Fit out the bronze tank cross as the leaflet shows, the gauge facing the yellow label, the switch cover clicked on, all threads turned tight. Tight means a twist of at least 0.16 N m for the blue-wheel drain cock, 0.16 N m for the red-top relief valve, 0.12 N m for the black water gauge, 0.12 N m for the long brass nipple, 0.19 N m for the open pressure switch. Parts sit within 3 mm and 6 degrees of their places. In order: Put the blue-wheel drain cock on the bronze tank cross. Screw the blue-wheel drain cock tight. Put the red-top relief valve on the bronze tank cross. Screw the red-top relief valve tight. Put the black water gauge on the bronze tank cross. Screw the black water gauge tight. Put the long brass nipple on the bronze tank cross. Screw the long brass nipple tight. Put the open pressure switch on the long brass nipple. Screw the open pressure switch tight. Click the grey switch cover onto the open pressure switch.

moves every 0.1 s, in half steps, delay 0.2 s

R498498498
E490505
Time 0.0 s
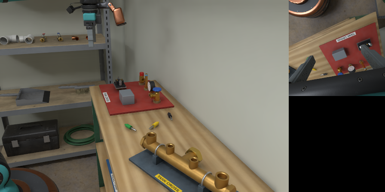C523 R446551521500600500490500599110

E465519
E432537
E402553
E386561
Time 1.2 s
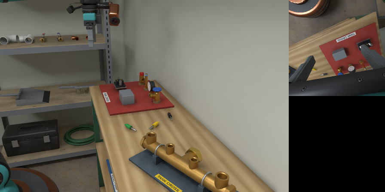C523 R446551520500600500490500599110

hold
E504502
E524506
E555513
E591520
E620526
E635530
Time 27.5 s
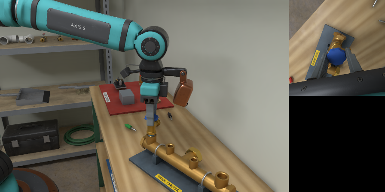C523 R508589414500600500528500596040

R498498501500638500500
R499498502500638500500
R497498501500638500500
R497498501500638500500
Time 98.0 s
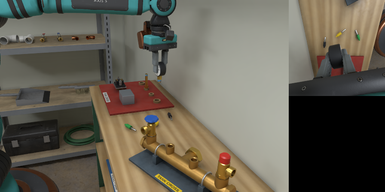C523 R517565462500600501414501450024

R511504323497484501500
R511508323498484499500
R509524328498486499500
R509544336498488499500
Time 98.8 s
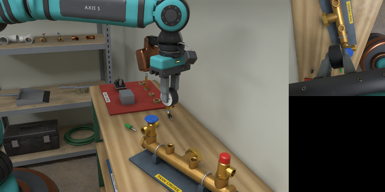C523 R520571407500600501424501435024

R499552486
R500530497
hold
hold
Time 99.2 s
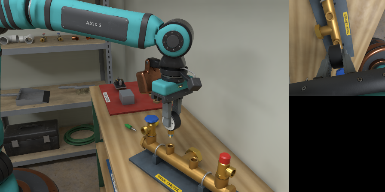C523 R521583398500600500425500434024

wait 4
R497498503
R498498506
hold
hold
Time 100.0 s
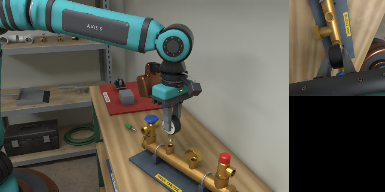C523 R521585398500600500425500434024

hold
hold
R496504502500502500500
R496512502500504500500
R497518503500506500500
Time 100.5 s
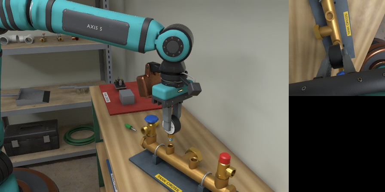C523 R521585399500600500425500434024

R499520502
R499518502
R499516502
R499512502
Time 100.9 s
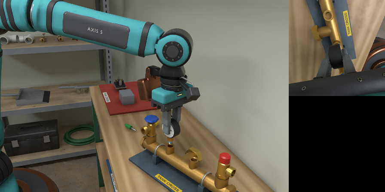C523 R521589399500600500423500436024

R499508502
R497506500
hold
hold
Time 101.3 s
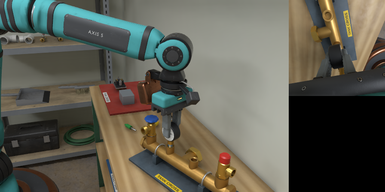C523 R521591399500600500423500436024

R497500503500544500500
R497500503500586500500
R498500503500622500500
R497500501500636500500
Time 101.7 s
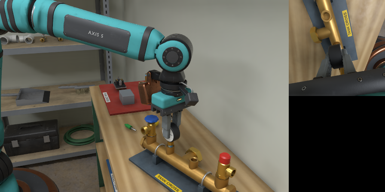C523 R521591399500600500413500451024

R497500501500640500500
R498500502500640500500
R498500502500640500500
R499500502500640500500
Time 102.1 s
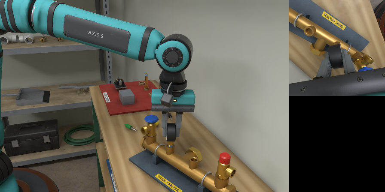C523 R521592399500600500401500515024

R498500501500640500500
R497500502500640500500
R499500501500640500500
R497500501500642500500
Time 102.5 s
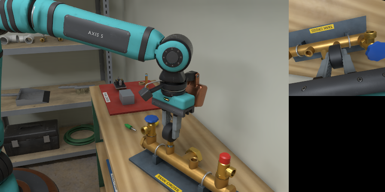C523 R521592399500600500448500585024

R497500501500642500500
R498500502500640500500
R498500502500640500500
R499500502500640500500
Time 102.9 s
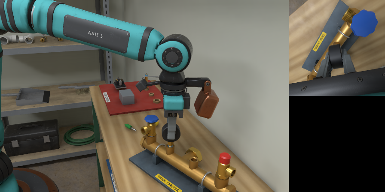C523 R521592399500600500513500599024

R496500502500640500500
R497500502500640500500
R499500501500640500500
R497500501500642500500
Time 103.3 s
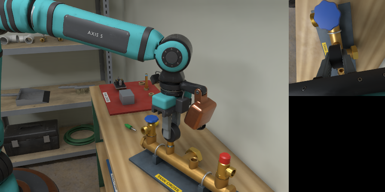C523 R521592399500600500579500561024

R497500501500642500500
R498500502500640500500
R498500502500640500500
R498500502500640500500
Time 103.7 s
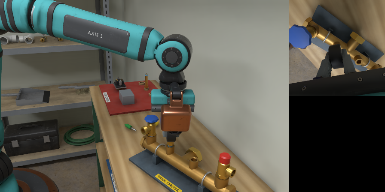C523 R521592399500600500599500488024

R496500502500640500500
R497500502500640500500
R497500503500640500500
R497500501500634500500
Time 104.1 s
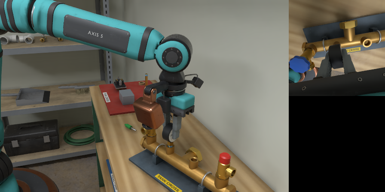C523 R521592399500600500562500422024

R497500501502598501500
R498500502502556500500
hold
hold
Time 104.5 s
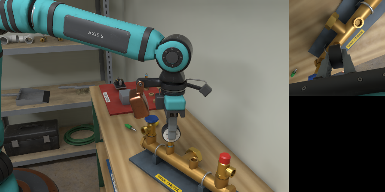C523 R521592399500600500498500400024

hold
hold
R498496502500500500500
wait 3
R498498502500500500540
R498498502500500500540
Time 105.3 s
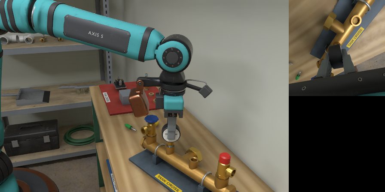C523 R521592399500600500495500400024

R498498502500500500539
hold
R498496500
hold
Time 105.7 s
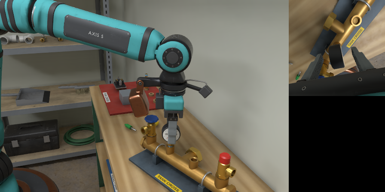C523 R521592399500600500495500400069

R498496500500484500500
R498498502500444500500
R496500502500404500500
R498500502500376500500
R498498502500364500500
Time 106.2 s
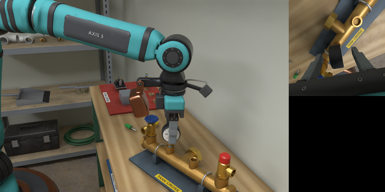C523 R521592399500600500511500401069

R497496501500360500500
R498496503500360500500
R497496503500360500500
R497496502499360498500
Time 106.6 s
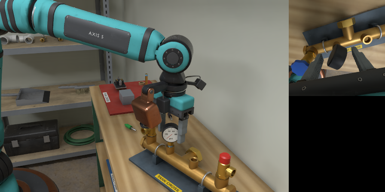C523 R521592399499600500569501427069

R498496501499360498500
R498496500500360498500
R498496502500360500500
R498498502500360500500
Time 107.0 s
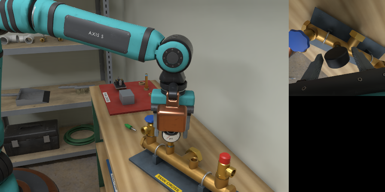C523 R521592399500600500600500507069

R497498501500360500500
R497498501500360500500
R499496501500360500500
R498496501500360500500
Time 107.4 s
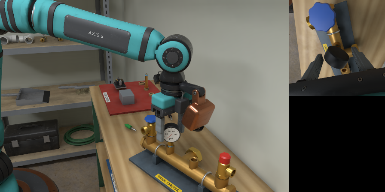C523 R521592399500600500566500575069

R499496503502360499500
R499498502502360500500
R498498502500360500500
R498498502500360500500
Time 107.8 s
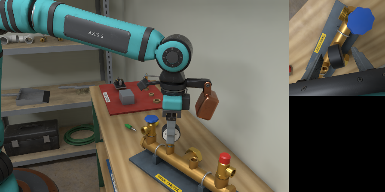C523 R521592399500600500503500600069

R497496501500358500500
R497496501500358500500
R499496501500360500500
R498498501500376500500
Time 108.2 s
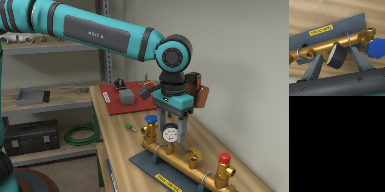C523 R521592399500600500432500573069

R498498501500416500500
hold
hold
hold
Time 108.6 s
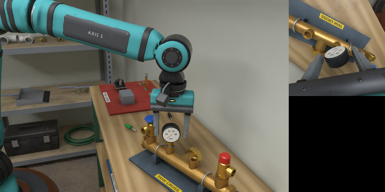C523 R521592399500600500400500508069

hold
R498498502500500500472
hold
hold
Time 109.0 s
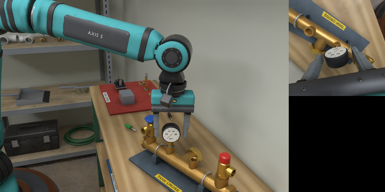C523 R521592399500600500400500505069

hold
R498496502500504500500
R498498502500536500500
R498498502500578500500
R498498502500614500500
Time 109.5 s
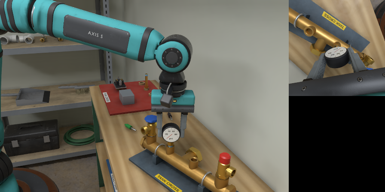C523 R521592399500600500400500506051

R498498502500632500500
R499498503500638500500
R497498502500640500500
R499498501500640500500
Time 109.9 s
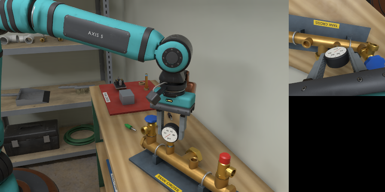C523 R521592399500600500416500554051

R499498502500640500500
R497498501500640500500
R498498502500640500500
R498498502500640500500
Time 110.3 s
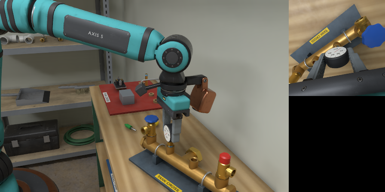C523 R521592399500600500488500599051

R498498502500640500500
R498498501500640500500
R498498501500640500500
R499498501500640500500
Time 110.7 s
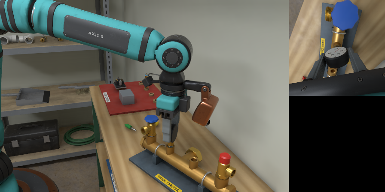C523 R521592399500600500553500585051

R499498502500640500500
R497498501500642500500
R498498502500642500500
R498498502500640500500
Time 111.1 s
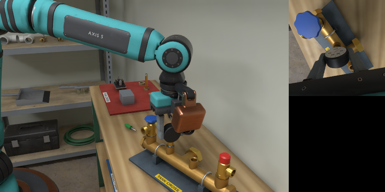C523 R521592399500600500598500522051

R498498500500640500500
R498498501500640500500
R498498501500640500500
R497498500500640500500
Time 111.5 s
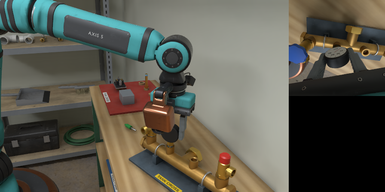C523 R521592399500600500579500438051

R497498500500638500500
R497498501500606500500
R498498502500562500500
hold
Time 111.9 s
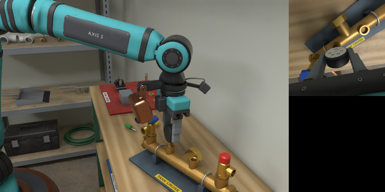C523 R521592399500600500522500402051

hold
R496498502500502500500
hold
hold
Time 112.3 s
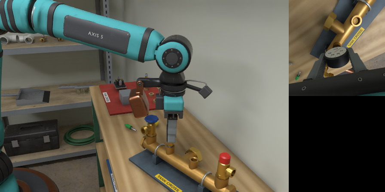C523 R521592399500600500495500400051

R498498502
hold
hold
hold
R498498502500500500517
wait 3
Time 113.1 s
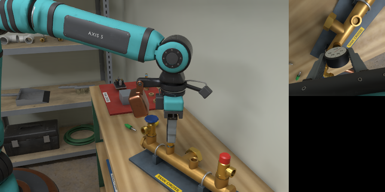C523 R521592399500600500495500400068

R498496500500490500500
R498496500500452500500
R496496502500410500500
R496496502500378500500
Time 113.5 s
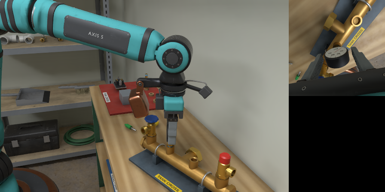C523 R521592399500600500497500400068

R498496502500364500500
R497498501500362500500
R499498502498360499500
R497498503498360499500
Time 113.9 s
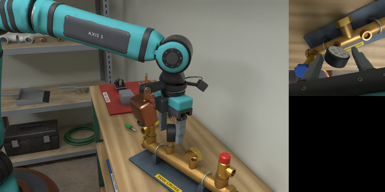C523 R521592399500600501558501419068

R497496502499360498500
R498496501500360500500
R498496501500360500500
R498498502500360500500
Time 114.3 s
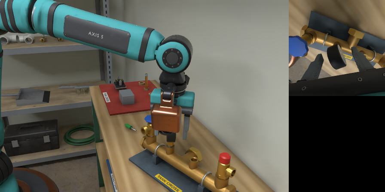C523 R521592399500600500599500483068

R498498502500360498500
R497498501501360498500
R497496501500360500500
R499496502500360500500
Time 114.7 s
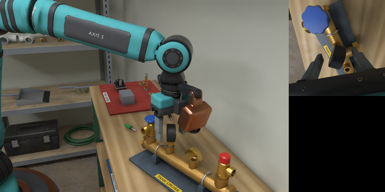C523 R521592399500600500581500558068

R498496501500360500500
R498498501500360500500
R498498501500360500500
R498498502500360500500
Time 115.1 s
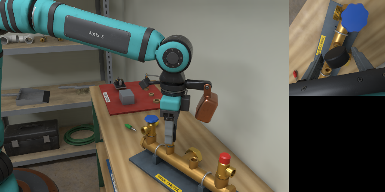C523 R521592399500600500517500599068

R498496502500360500500
R497496501500360500500
R497496501500360500500
R499498502502360501500
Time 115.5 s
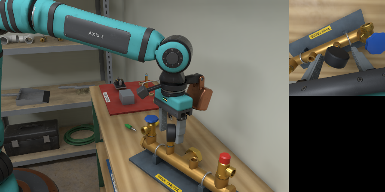C523 R521592399500600499434500576068

R498498501501370502500
R499498503500406500500
hold
hold
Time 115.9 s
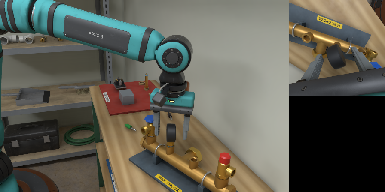C523 R521592399500600500402500519068

hold
hold
R498498500500500500460
R498496500500500500460
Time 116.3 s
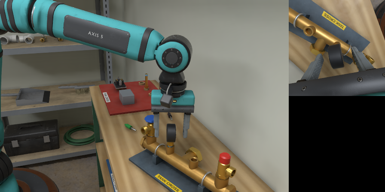C523 R521592399500600500400500505068

R498496500500500500460
R498496502500500500469
hold
hold
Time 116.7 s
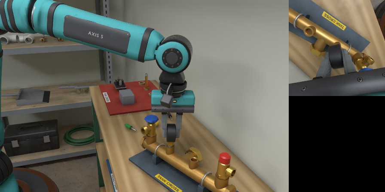C523 R521592399500600500400500505024

hold
R498498502500528500500
R498498502500570500500
R498498502500610500500
R498498502500630500500
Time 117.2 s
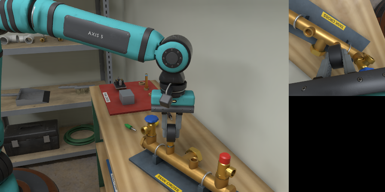C523 R521592399500600500401500512024

R499498503500638500500
R499498503500640500500
R499498501500640500500
R499498502500640500500
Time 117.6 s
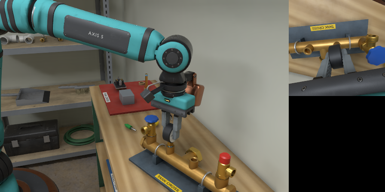C523 R521592399500600500432500573024

R499498502500640500500
R498498501500640500500
R498498502500640500500
R498498502500640500500
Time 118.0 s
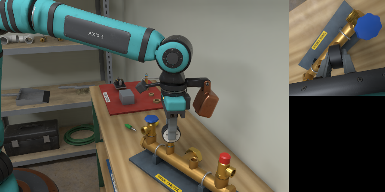C523 R521592399500600500504500600024

R499498503500640500500
R498498501500640500500
R498498501500640500500
R499498502500640500500
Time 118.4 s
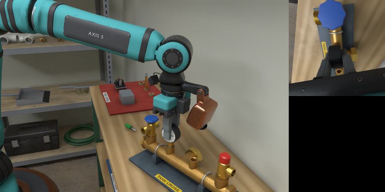C523 R521592399500600500573500568024

R499498502500640500500
R498498501500640500500
R498498502500640500500
R498498502500640500500
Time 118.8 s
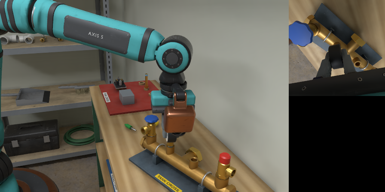C523 R521592399500600500599500487024

R498498501500640500500
R498498501500642500500
R498498501500642500500
R499498502500640500500
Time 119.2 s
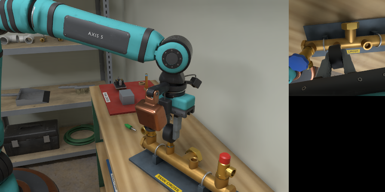C523 R521592399500600500568500427024

R497498501500612500500
R498498501500570500500
hold
hold
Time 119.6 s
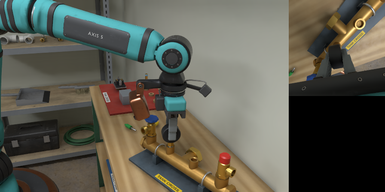C523 R521592399500600500499500400024

hold
hold
R498498502500500500540
R498498502500500500540
R498498502500500500540
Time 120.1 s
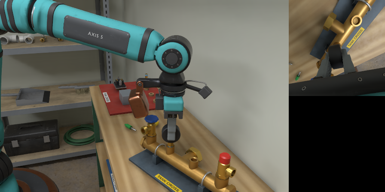C523 R521592399500600500495500400024

R498496502500500500524
hold
hold
R498498502500490500500
